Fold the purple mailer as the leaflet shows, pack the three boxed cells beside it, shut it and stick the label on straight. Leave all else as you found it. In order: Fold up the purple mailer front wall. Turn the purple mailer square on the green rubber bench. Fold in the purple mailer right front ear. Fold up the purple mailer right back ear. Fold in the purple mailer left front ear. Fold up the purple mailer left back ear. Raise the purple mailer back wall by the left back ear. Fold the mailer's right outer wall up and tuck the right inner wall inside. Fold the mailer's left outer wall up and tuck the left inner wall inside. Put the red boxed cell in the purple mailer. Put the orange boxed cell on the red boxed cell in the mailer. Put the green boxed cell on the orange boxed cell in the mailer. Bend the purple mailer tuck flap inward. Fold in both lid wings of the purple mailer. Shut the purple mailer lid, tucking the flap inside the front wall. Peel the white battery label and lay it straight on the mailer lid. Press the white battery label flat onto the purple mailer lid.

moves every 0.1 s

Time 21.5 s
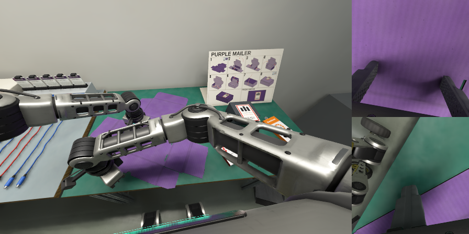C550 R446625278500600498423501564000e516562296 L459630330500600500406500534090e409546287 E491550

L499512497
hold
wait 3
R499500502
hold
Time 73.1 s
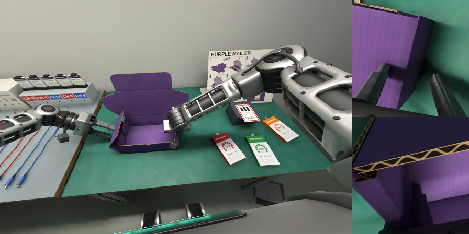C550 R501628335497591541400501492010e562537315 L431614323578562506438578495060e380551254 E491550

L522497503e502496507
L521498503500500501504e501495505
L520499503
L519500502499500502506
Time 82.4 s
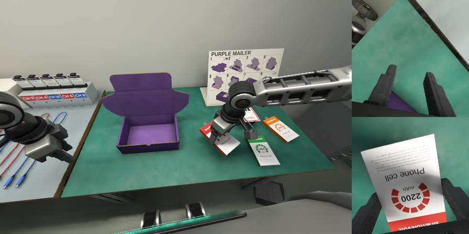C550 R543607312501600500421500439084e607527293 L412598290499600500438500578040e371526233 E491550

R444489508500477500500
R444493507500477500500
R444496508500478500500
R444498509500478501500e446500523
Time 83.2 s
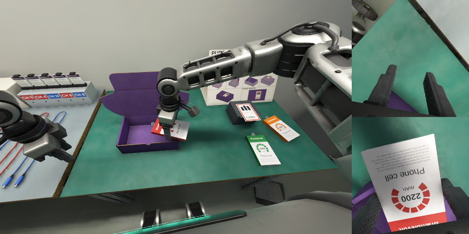C550 R493603320501600500478500402084e562526315 L412598290499600500438499578040e371526233 E491550

R447502509501478501500
R452506508500481501500
R466514507500487501500
R481523505500492500500
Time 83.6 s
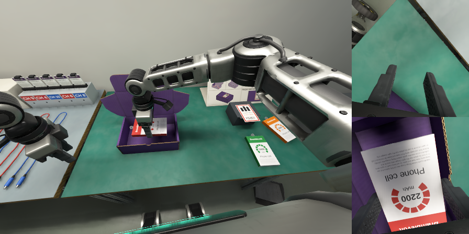C550 R473607323501600500506500400084e542532314 L412599290499600500438499578040e372526233 E491550

R493531504
R498534503501499501500
R500536503
R500534503
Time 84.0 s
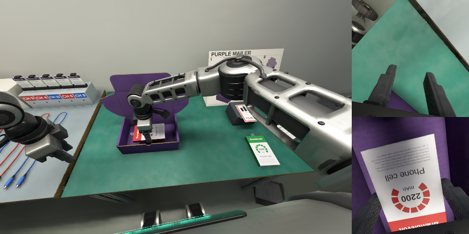C550 R471621324500600500509500400084e538541312 L412598290499600500438499578040e371526233 E491550

R500526502e494513496
R500516500e494506498
R500508500
hold
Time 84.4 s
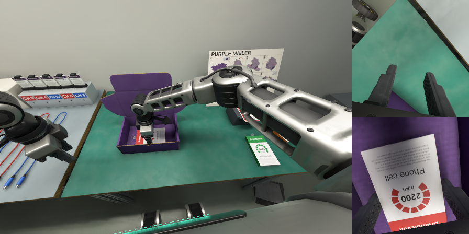C550 R471629325500600500509500400084e536545311 L412598290499600500438499578040e371526233 E491550

hold
hold
R500500500500500500513
hold
hold
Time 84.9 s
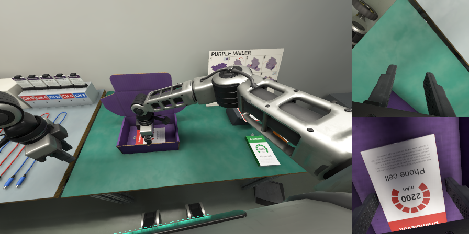C550 R471629325500600500509500400097e536545311 L412598290499600500438499578040e371526233 E491550

hold
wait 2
R501490499
R501474498
R500463498
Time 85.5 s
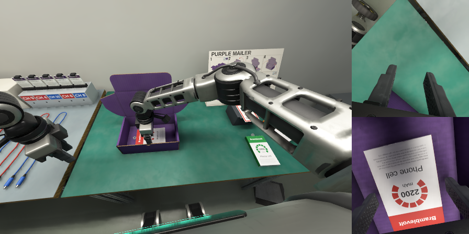C550 R471624324500600500509500400097e537542312 L412598290499600500438499578040e371526233 E491550

R500460497
R504461497500501500500
R510465497500502500500e512477505
R522475496499504499500e523480505 Le501498502
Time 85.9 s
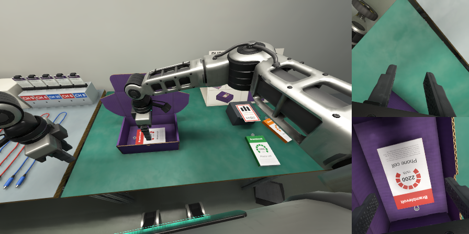C550 R473607323500600501508501400097e542532314 L412598290499600500438499578040e371526233 E491550

R538487496499508499500e538487505
R550495496500510500503e548491503
R556499495500511500500e554492499
R558500495500511500500e557492494
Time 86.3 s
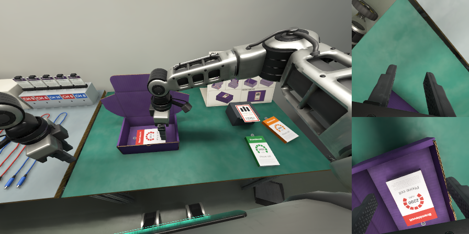C550 R493604321500600501494501400100e562528315 L412599290499600500438499578040e371526233 E491550

R559501495499512500500 Le500503500
R558500495499512499500
R558499495500512499500
R559501495500511499503
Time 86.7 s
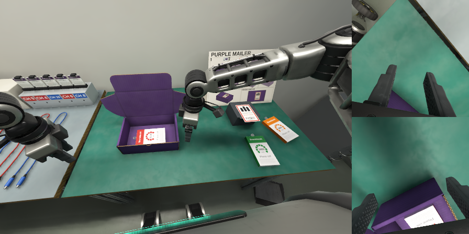C550 R518604319500600500476500403100e586526308 L412599290499600500438500578040e371526233 E491550

R558500496500511500500
R558501495499511500500
R558500496499512500500
R558500498500512499500
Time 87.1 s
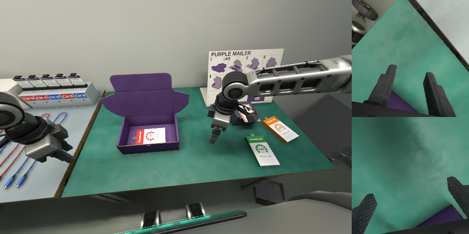C550 R544604317500600500460500408103e608526293 L412599290499600500438500578040e371526233 E491550

R558500501500512499500
R557500505500511499500
R557500510500511500500
R557500513500512500500
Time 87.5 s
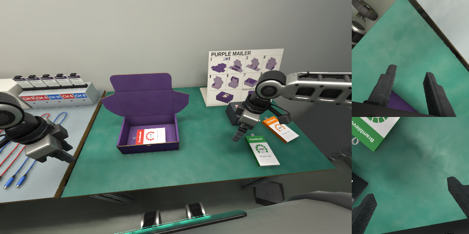C550 R569604319500600500445500417103e622529274 L412599290499600500438499578040e371526233 E491550

R557501515500512499500
R556501515500512499500
R556500515500512500500
R556500516500511500500
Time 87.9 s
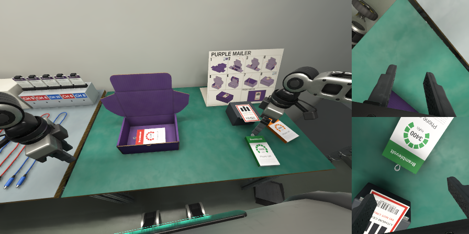C550 R590604324500600500432500427103e626530263 L412599290499600500438499578040e371526233 E491550

R556500516500511499500
R556500516500512499500
R556500515500512500500
R554503515501512500500
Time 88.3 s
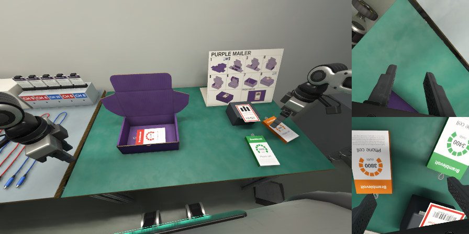C550 R618604331500600499419499441103e626530263 L412599290499600500438499578040e371526233 E491550

R549508514501511499500e495497514 Le501500500
R539518511500511499500
R526531508500512499500
R514531504500509499500
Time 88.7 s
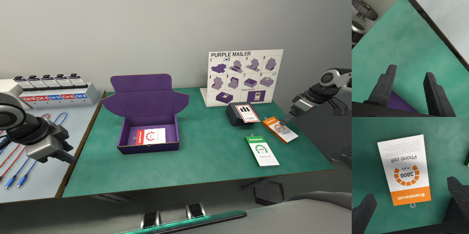C550 R635613336500600499410499456103e624532270 L412599290499600500438499578040e371527233 E491550

R506516502
hold
R499500500500501500500
hold
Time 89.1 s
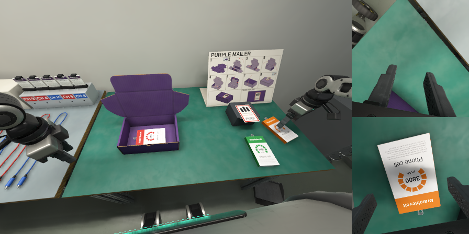C550 R637617336500600500408500460103e623533272 L412599290499600500438499578040e371527233 E491550

R500500500500500500500
R500506499
R499518499
R499525499
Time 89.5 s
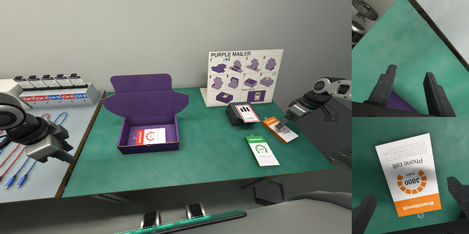C550 R637619336500600500408500460103e622534273 L412599290499600500438499578040e371527233 E491550

R499525499
R499521499e495504509
R500517499
R501510501
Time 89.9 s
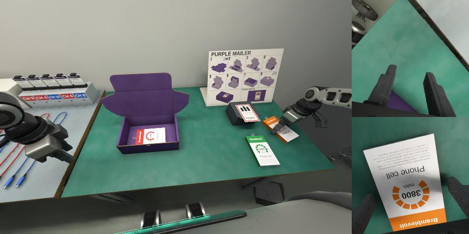C550 R636629336500600500408500460103e620536277 L412598290499600500438500578040e371527233 E491550

R500505500
hold
hold
R500500500500500500479
